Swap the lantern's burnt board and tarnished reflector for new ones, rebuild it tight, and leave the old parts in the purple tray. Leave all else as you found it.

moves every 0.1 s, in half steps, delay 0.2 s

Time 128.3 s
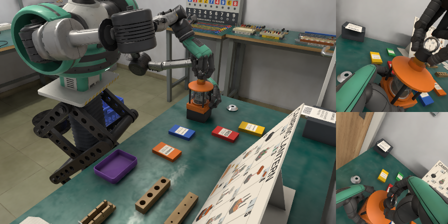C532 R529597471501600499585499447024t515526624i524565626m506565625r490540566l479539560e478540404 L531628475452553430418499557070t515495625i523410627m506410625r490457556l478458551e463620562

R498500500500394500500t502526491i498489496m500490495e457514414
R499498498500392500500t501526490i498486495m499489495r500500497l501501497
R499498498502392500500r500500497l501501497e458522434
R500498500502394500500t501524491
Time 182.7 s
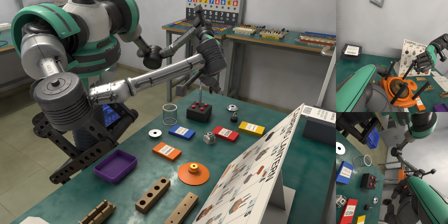C532 R532590429550578537451490587006t518532607i518560608m507545563r490543556l478542551e445567366 L532588475452553430418500557070t515495625i522410626m506409625r490457556l478458551e480613564

B476486460
B468481447
Li500512501m500512499 B464478441
B466479443
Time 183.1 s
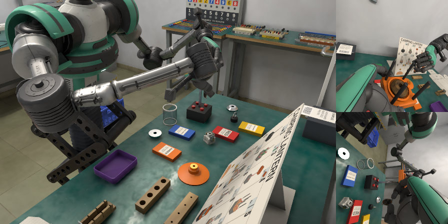C532 R524591421552579534457490590006t518532607i518560608m507545563r490543556l478542551e432567364 L527588467447552433421499562070t515495625i522410626m506409625r490457556l478458551e479613559

B472484454
B483490470
hold
hold
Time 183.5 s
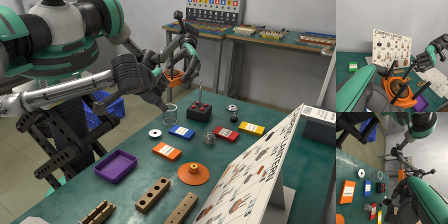C532 R491590400558578525473490596006t518532607i518560608m507545563r490543556l478542551e392567360 L501587445437553443433500574070t515495625i523409627m506409625r490457556l478458551e473613543

hold
hold
hold
hold
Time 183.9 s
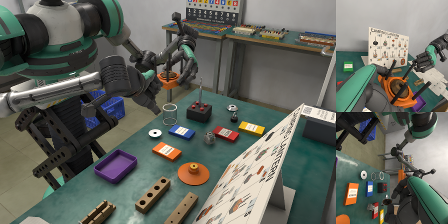C532 R492590400557578524474490596006t518532607i518560608m507545563r490543556l478542551e392567360 L503588444436553444434499575070t515495625i523409627m506409625r490457556l478458551e473613543

hold
hold
hold
hold
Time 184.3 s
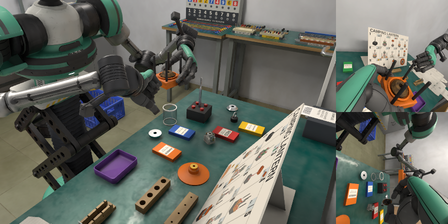C532 R491590399558578524474490596006t518532607i518560608m507545563r490543556l478542551e392567360 L502588444436553444434500575070t515495625i523409627m506409625r490457556l478458551e473613543

R484514498500510508500
R468530494500522518500
R455548489502532527500
R446558485502540533500
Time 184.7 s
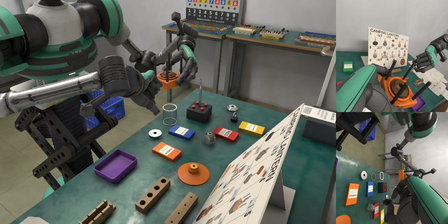C532 R489592399555581521479489597006t518532607i518560608m507545563r490543556l478542551e388567359 L502588444436553444434500575070t515495625i523409627m506409625r490457556l478458551e473613543

R440564485501544537500
R438564485501544537500
R440564485501544537500
R442566484501544537500t499505497e453488499
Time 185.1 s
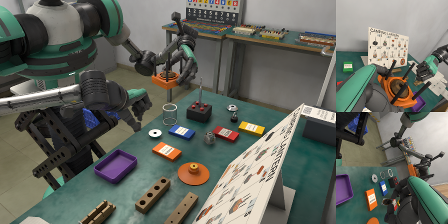C532 R477605396538592508511487599006t518532607i518560608m507545563r490543556l478542551e375567357 L502588444436553444434500575070t515495625i523409627m506409625r490457556l478458551e473613543

R442566484501544537500
R445562482502542535500
R456550487501534529500
R469534491499524520500
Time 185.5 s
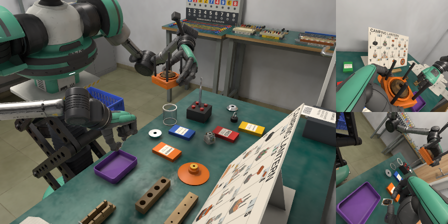C532 R465618392516599501541492591006t517532607i518560608m507545563r490543556l478542551e368565357 L502588444436553444434500575070t515495625i523409627m506409625r490457556l478458551e473613543

R484516496499512512500
hold
hold
hold
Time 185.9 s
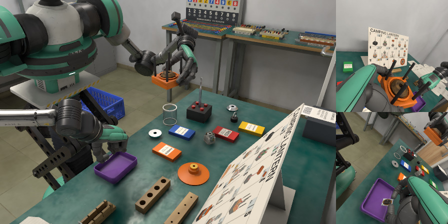C532 R457626390500600499558500581006t517532607i518560608m507545563r490543556l478542551e364565358 L502588444436553444434500575070t515495625i523409627m506409625r490457556l478458551e473613543

hold
R499514504
R501532506
R501542506
R501542502
